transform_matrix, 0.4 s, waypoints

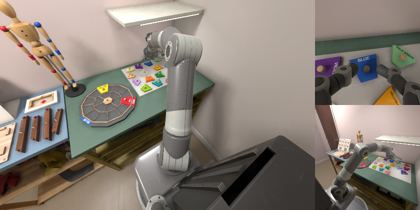R 805 -286 74, 63 -16 -76, -20 -98 5, 34, tips 0 -30 176, 30 123 159, 0 28 178, -30 124 157. Base. Camera 4 117 557, 52 -32 -79, -52 -85 0
matrix: 0.749 -0.197 0.633 0.805 -0.119 -0.979 -0.164 -0.286 0.652 0.047 -0.757 0.074; gripper: 0.034; thumb: 0.000 -0.030 0.176; index: 0.030 0.123 0.159; middle: 0.000 0.028 0.178; ring: -0.030 0.124 0.157
base: 0.000 0.000 0.000

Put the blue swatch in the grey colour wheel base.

matrix: 0.740 -0.217 0.637 0.812 -0.130 -0.975 -0.181 -0.288 0.660 0.051 -0.749 0.065; index: 0.030 0.125 0.157
